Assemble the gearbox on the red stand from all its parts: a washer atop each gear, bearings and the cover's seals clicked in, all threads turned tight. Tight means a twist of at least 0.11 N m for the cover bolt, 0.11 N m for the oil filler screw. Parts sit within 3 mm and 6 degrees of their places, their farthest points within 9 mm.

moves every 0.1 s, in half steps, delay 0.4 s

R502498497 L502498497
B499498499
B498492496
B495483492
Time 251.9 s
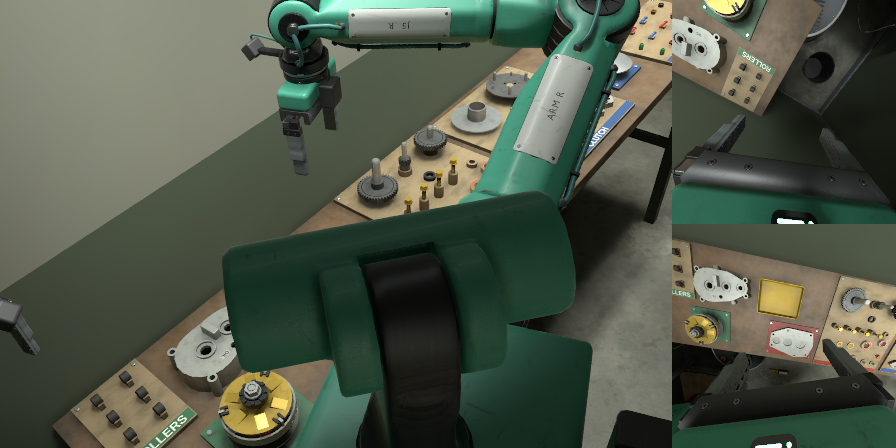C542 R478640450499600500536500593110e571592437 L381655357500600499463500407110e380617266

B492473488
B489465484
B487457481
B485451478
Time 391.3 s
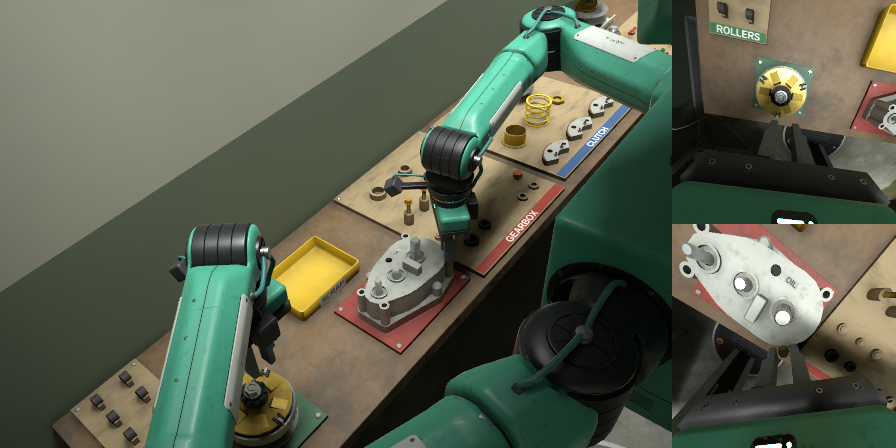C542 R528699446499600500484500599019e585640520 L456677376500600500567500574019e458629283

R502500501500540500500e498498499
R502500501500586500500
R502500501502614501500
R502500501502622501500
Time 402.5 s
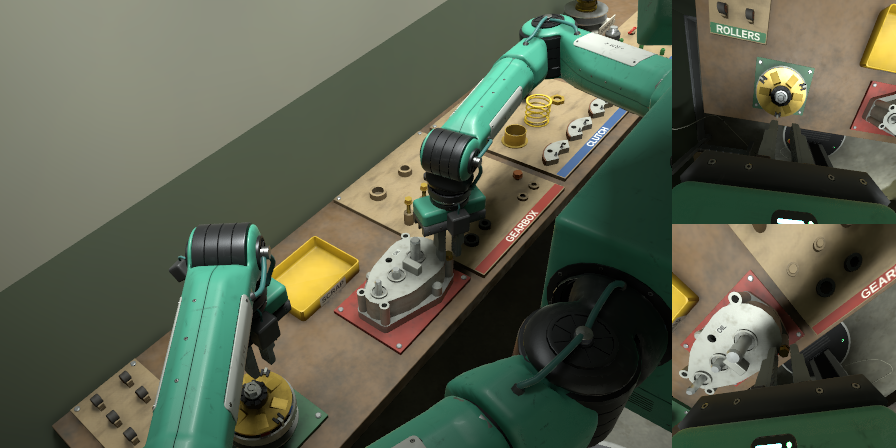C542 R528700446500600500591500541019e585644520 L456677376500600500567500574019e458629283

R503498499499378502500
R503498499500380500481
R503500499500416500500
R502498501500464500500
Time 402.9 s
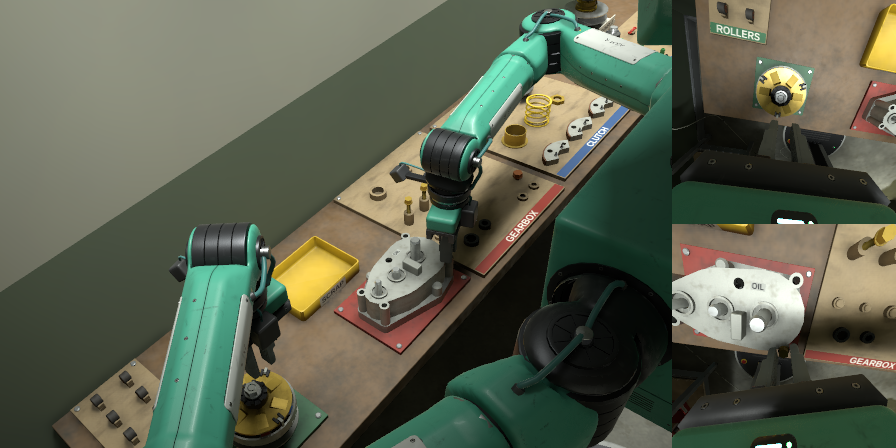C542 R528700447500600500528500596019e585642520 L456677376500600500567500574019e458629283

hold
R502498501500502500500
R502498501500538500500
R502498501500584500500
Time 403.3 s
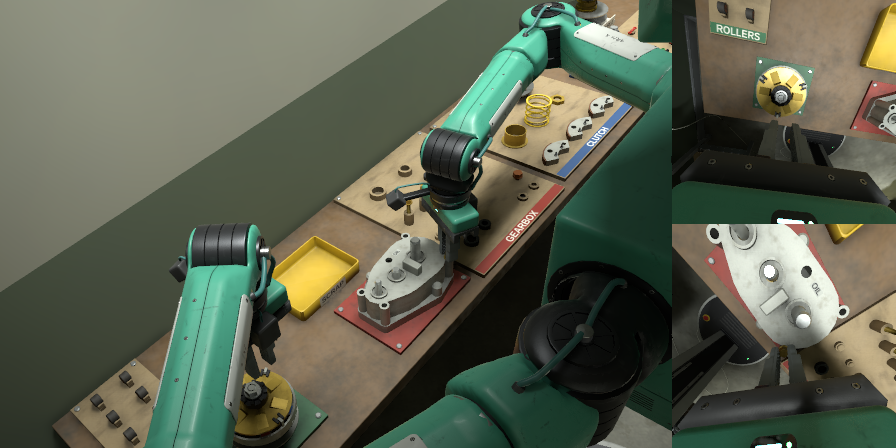C542 R528700446500600500460500592012e585638520 L456677375500600500567500574019e458629283

R502498501502612501500
R502498501502618501500e503510502
R502498501500620500500
R502498501500618500500
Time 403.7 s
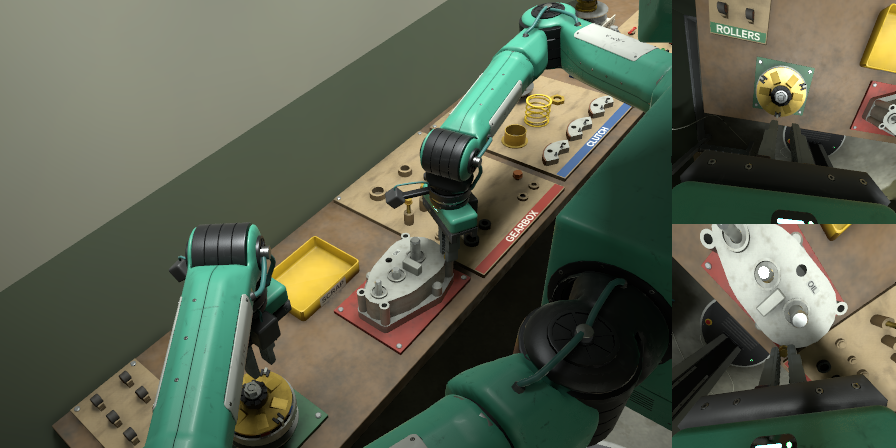C542 R528700446500600500476500597012e585639520 L456677375500600500567500574019e458629283

R502498501501618498500
R502498501501616498500
R502498501500618500500
R502498501502618501500
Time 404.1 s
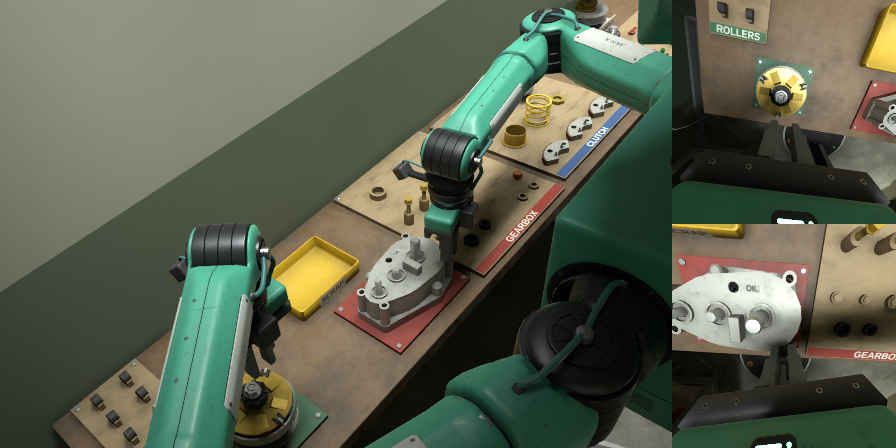C542 R528700446500600500556500583012e585641520 L456677375500600500567500574019e458629283

R503498502503618499500e499512497
R503498502503618499500
R503498502500618500500
R503498502500618500500
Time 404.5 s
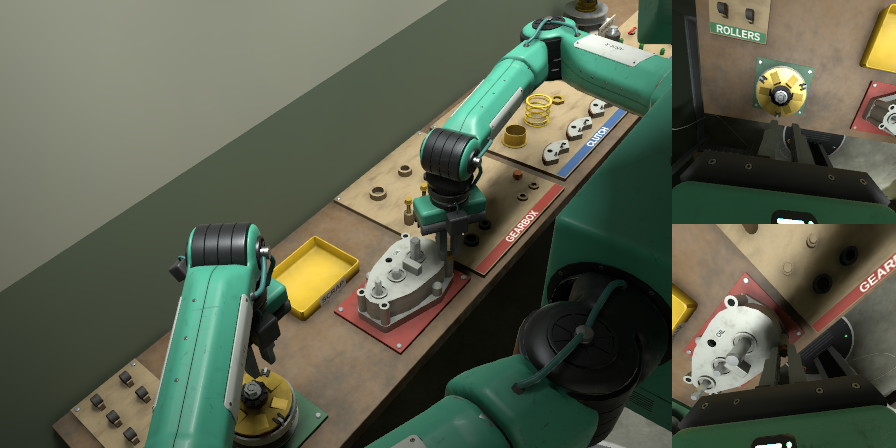C542 R528700446500600499599500513012e586645520 L456677376500600500567500574019e458629283

R503498502501618498500
R502498501501618498500e498514496
R502498501501618498500
R502498501501618498500
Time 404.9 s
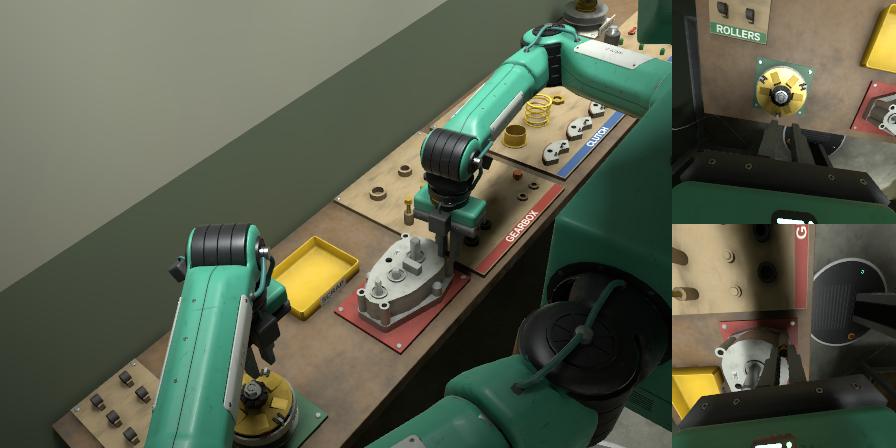C542 R528700446500600499576500435012e586648520 L456677375500600500567500574019e458629283

R502498501501618498500
R502498501503616499500
R502498501502590501500
R502498501502560501500
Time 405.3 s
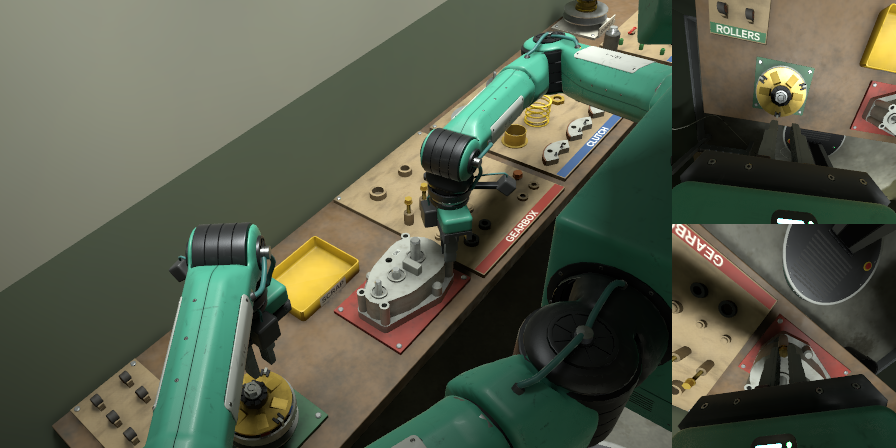C542 R528700446500600500502500400012e587652519 L456677376500600500567500574019e458629283

R502498501500540500500
R502498501500536500500
R502498501500526500500
hold
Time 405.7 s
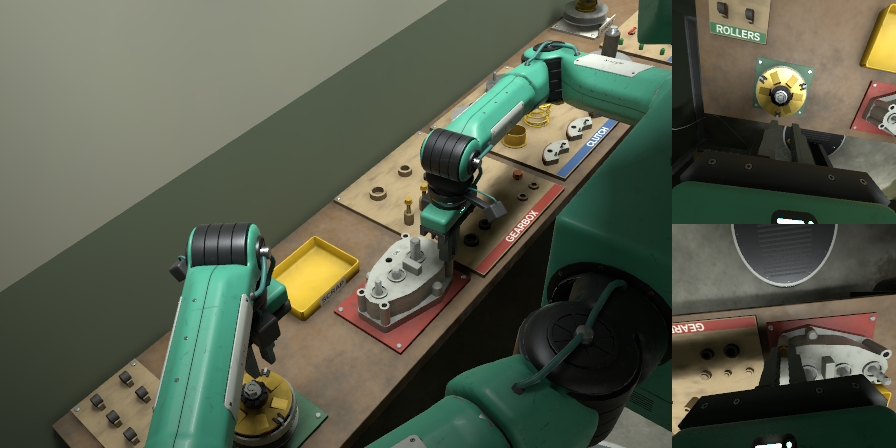C542 R528700446500600500436500423012e587656518 L456677376500600500567500574019e458629283

hold
R503498499500502500510
R503498499500502500507
hold
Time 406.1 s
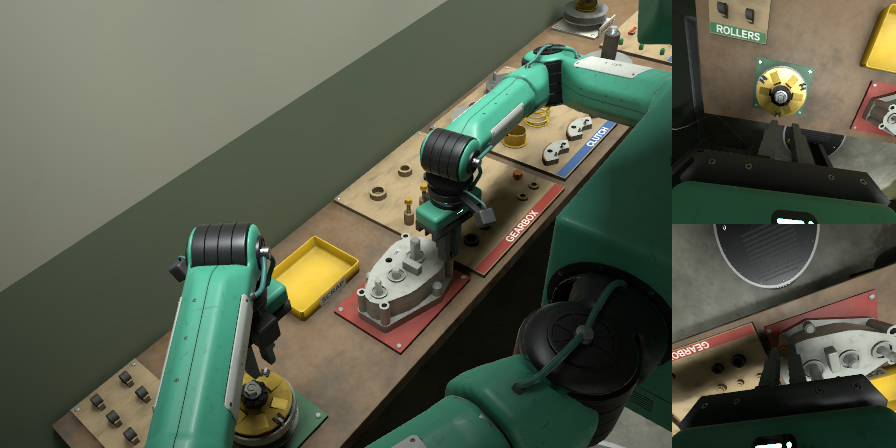C542 R528700447500600500422500438012e587658518 L456677376500600500567500574019e458629283

hold
R503496499
R503476499
R503450502500498500500
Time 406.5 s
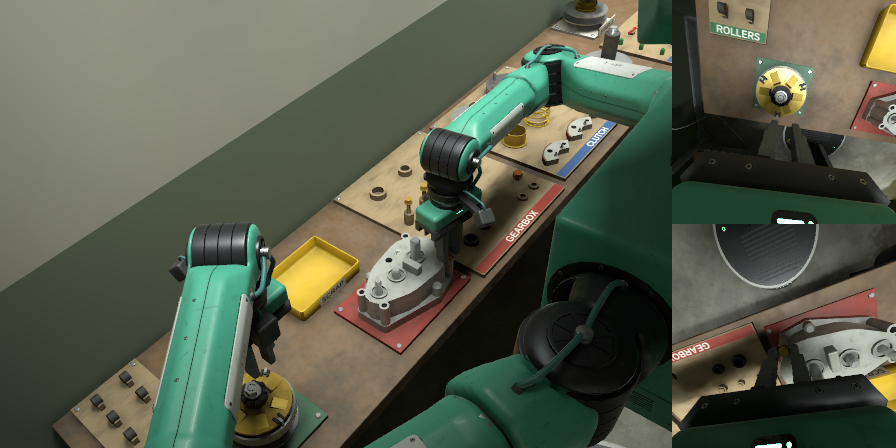C542 R528700447500600500421500438019e587658518 L456677376500600500567500574019e458629283

R496442521502472501500
R487452544500438500500
R482470560500414500500
R480484566499404502510
R480494566499400502500e530476516
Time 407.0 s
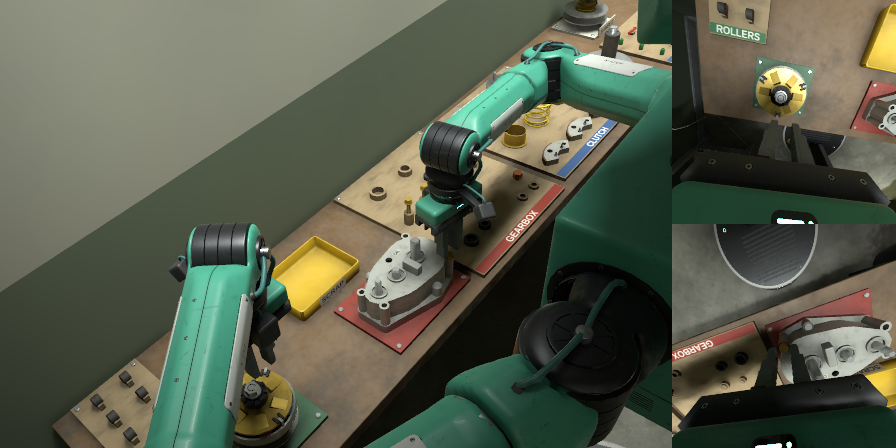C542 R528696447500600500422500438019e586655518 L456677376500600500567500574019e458629283

R480498562499400502500
R482502560500398500500
R482504560500396500500
R482506560501398503500
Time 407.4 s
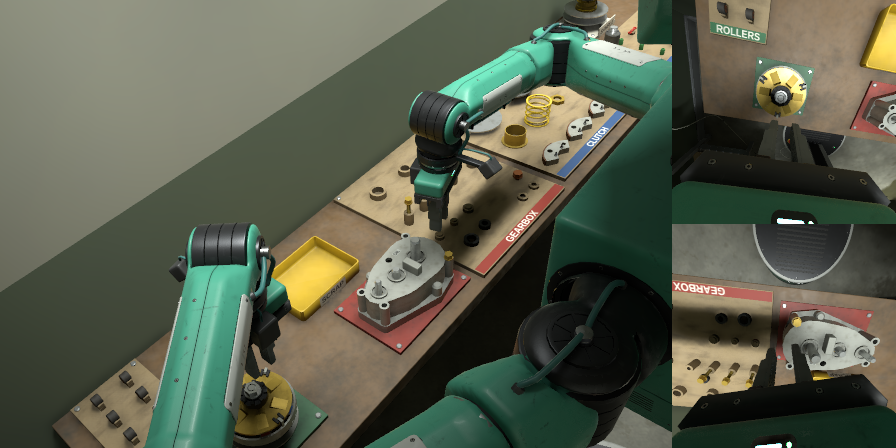C542 R525689457500600500465500406029e591649521 L456677376500600500567500574019e458629283

R480508562501398503500
R480514562500400500500
R479520563500402500500
R485528550499420502500
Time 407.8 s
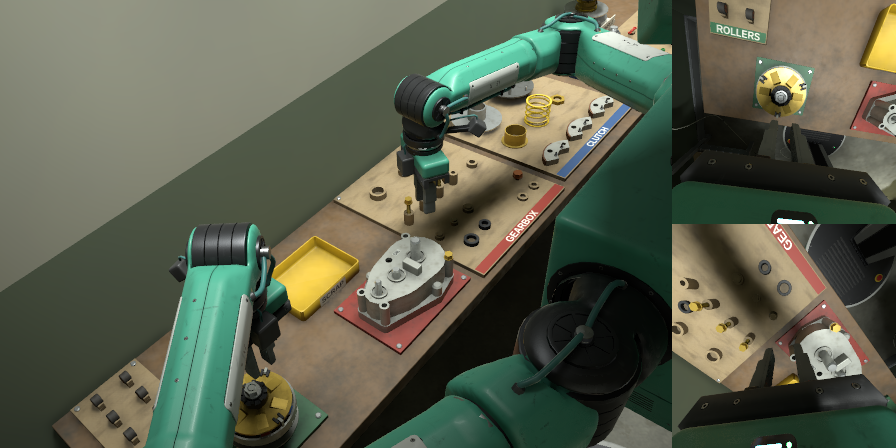C542 R520689470500600500536500407029e596646524 L456677376500600500567500574019e458629283

R492532533501440503500
R497522515502466501500
hold
R502500501500498500500
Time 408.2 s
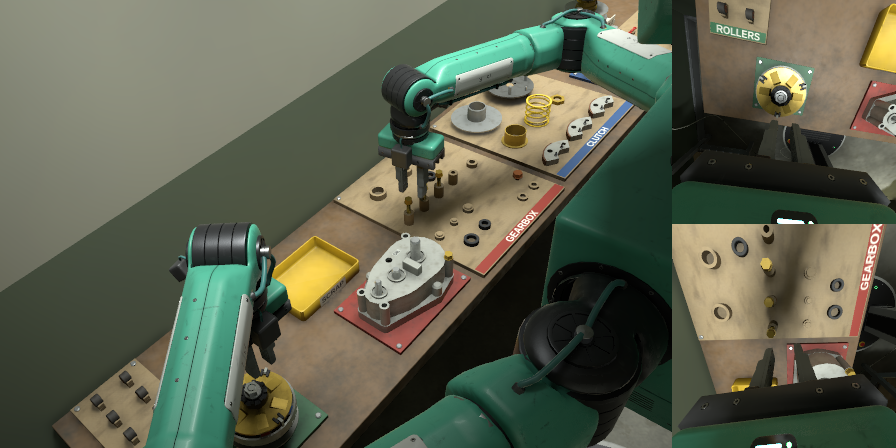C542 R516692483500600500588500453029e599645525 L456677376500600500567500574019e458629283

R503498499
R503500499
R503510499
R503522499
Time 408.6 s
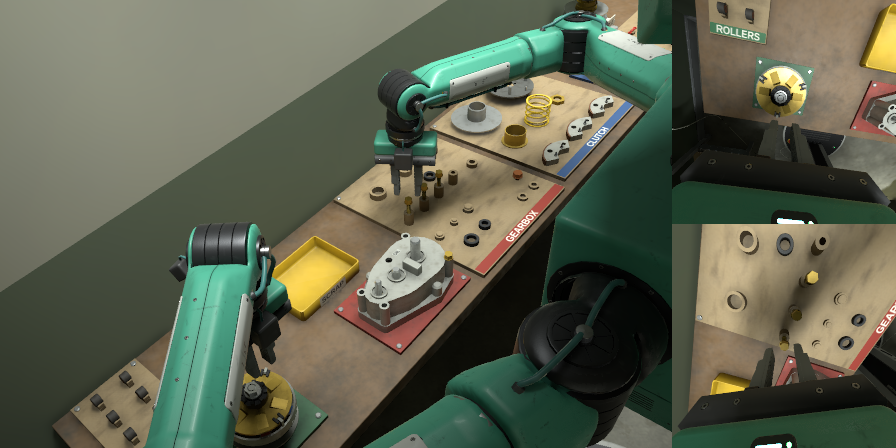C542 R514697488500600500598500480029e600646525 L456677376500600500567500574019e458629283

R503528499
R503524499500502500471
R503514499
hold
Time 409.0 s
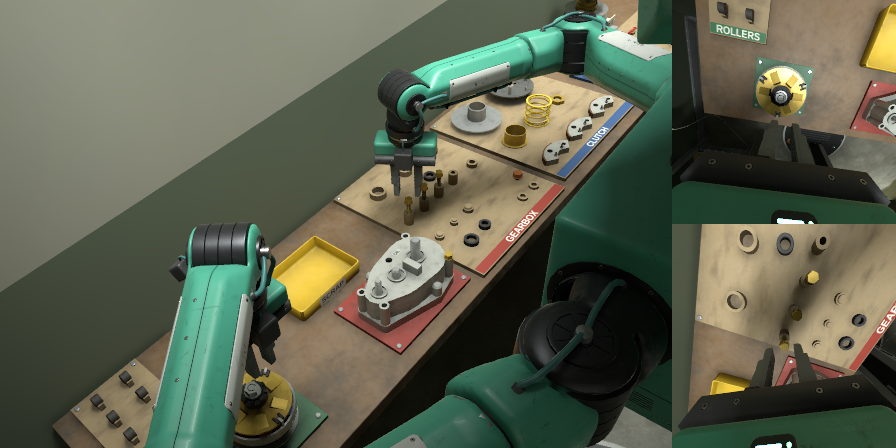C542 R514698488500600500598500480029e600647525 L456677376500600500567500574019e458629283

hold
hold
hold
R503468499
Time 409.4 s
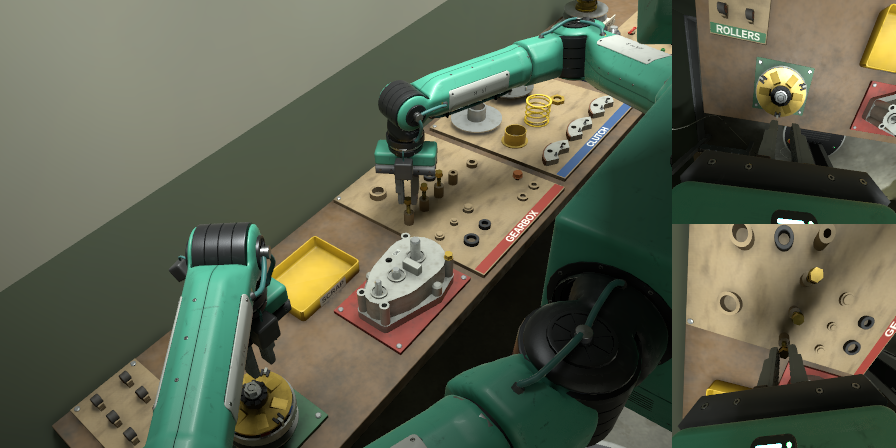C542 R514703488500600500598500479012e600649525 L456677376500600500567500574019e458629283

R501438496499494502500
R492422476499472502500
R482430452500444500500
R468444426502420501500
R462460410500406500500
